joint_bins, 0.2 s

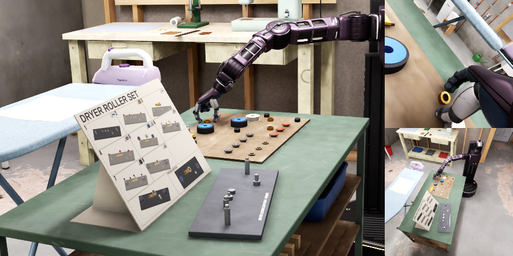R joints 95 74 -124 52 71 -54 79, 411 -680 20, 0 0 -100, 9 -100 0, 38, tips 13 14 104, 20 65 105, 5 65 105, -8 34 56, -18 33 50. Torso joints 536. Base. Camera 2559 -182 609, -93 -24 -27, -24 97 -5

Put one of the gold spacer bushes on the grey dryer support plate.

128 128 128 127 128 128 128 91 128 132 128 128 124 128 128 124 128 128 128 128 128 128 128 128 128 128 128
